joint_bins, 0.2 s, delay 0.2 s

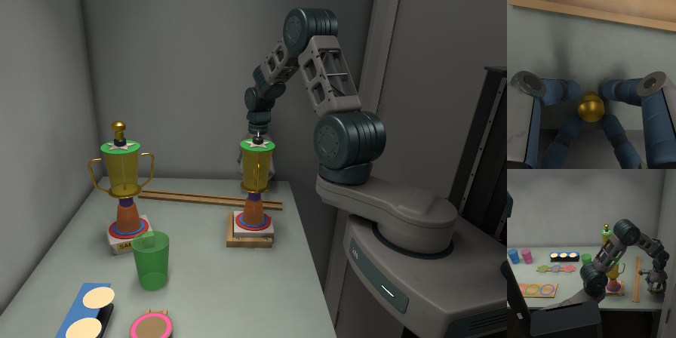R joints 55 24 33 108 0 38 -20, 230 -508 34, 0 0 -100, 52 -86 0, 41, tips 0 -30 157, 30 0 157, 0 30 158, -30 0 157. Torso joints 588. Base. Camera 578 499 553, -29 -86 -41, -95 30 5

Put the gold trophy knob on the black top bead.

128 128 128 127 128 128 128 50 128 130 128 126 128 128 128 126 128 130 128 128 128 128 128 128
